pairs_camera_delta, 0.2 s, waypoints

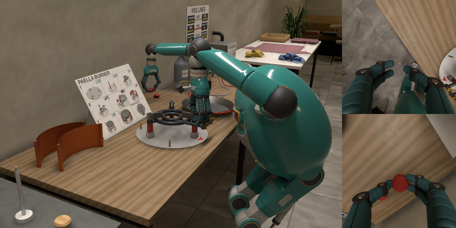R -120 -151 2031, -3 94 35, -93 10 -36, 26, tips 0 -20 145, 12 22 146, -12 23 146. L 92 20 1142, 1 95 31, -39 -28 87, 20, tips 0 19 146, 12 -18 147, -12 -19 146. Base. Camera 650, 1 -94 -34

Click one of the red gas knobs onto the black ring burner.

R: position x=+13 y=-33 z=-40 rotation rx=-0.3 ry=+1.8 rz=+0.3 grip=-15 thumb thumb_x=+0 thumb_y=+26 thumb_z=-11 index index_x=+0 index_y=-20 index_z=-7 middle middle_x=+0 middle_y=-23 middle_z=-8 | L: position x=+0 y=+0 z=+0 grip=-1 thumb thumb_x=+0 thumb_y=+0 thumb_z=-1 index index_x=+0 index_y=+0 index_z=+0 middle middle_x=+0 middle_y=+1 middle_z=+0 | base forward=+0 left=+0 turn_left=+0.0
